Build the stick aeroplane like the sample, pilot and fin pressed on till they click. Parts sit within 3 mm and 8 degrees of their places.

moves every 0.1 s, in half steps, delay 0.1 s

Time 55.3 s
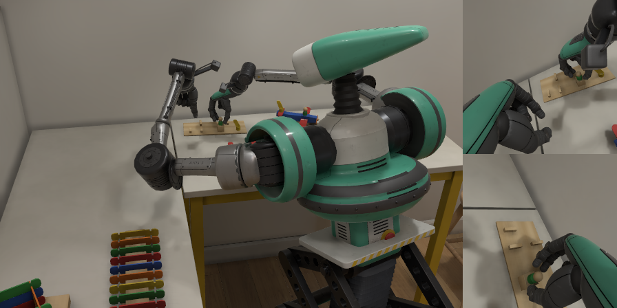C530 R492694654499600500423499564027t515526624i523568625m506568625r490540566l479539560e591642610 L471669614518598506528500404007t515469624i515438626m507457574r490460566l479461560e456661513

Rt500504500i500496500m500495500
Rt500503500i500496500m500495500
Rt500503500i500496500m500495500
Rt500503500i500496500m500495500
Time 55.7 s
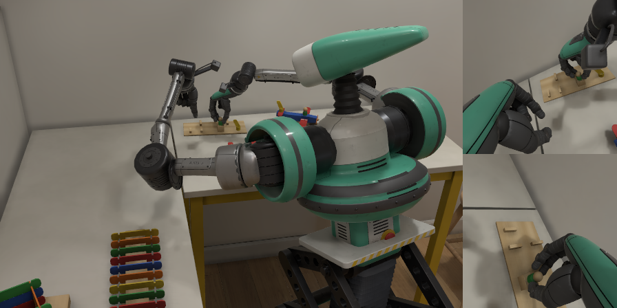C530 R492694654499600500423499564016t515531624i523562625m506561625r490540566l479539560e591642610 L471669614518598506528500404007t515469624i515438626m507457574r490460566l479461560e456661513

Rt500503500i500496500m500495500
Rt500504500i500495500m500495500
Rt500499500i500495500m500499500
hold
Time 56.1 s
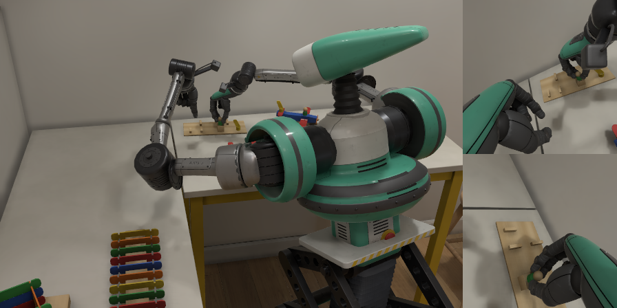C530 R492694654499600500423499564008t515533624i523557625m506556626r490540566l479539560e591642610 L471669614518598506528500404007t515469624i515438626m507457574r490460566l479461560e456661513

Rt500507498i500498499m500496498r500500499
Rt501515496i499497498m500493497r500500497l500500497
Rt501512497i499498499m500495498l501500497
Rt501511496i499496498m499494497r500500497
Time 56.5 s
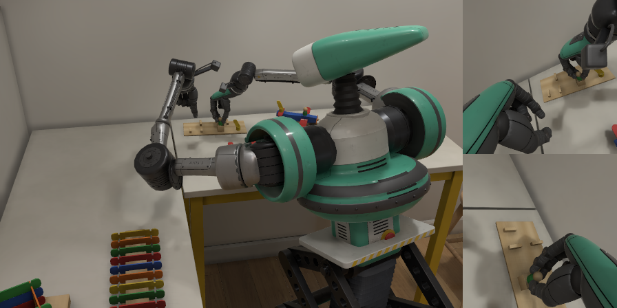C530 R492694654499600500423499564007t515534624i524556625m507555625r490540565l479539559e591642610 L471669614518598506528500404007t515469624i515438626m507457574r490460566l479461560e456661513

Rt501511496r500500497l501501497
Ri499495498m499493497r500500497
R500494500t501511497m500493497r500500497l500500498
R500490500i499494498r500500497l500500498
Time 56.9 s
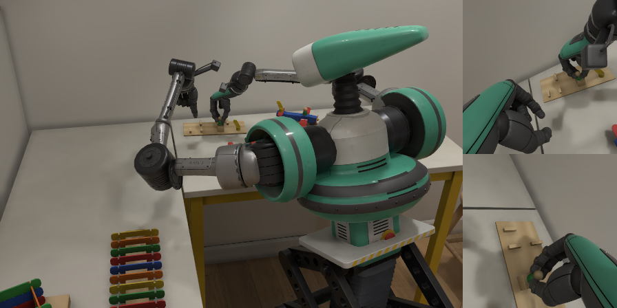C530 R492694654499600500423499564005t515535624i524556625m506555625r490540561l479540555e591642610 L471669614518598506528500404007t515469624i515438626m507457574r490460566l479461560e456661513

R500482500
R502476498
R502470500t501512496r500501498l500501498
R500470500m499493496
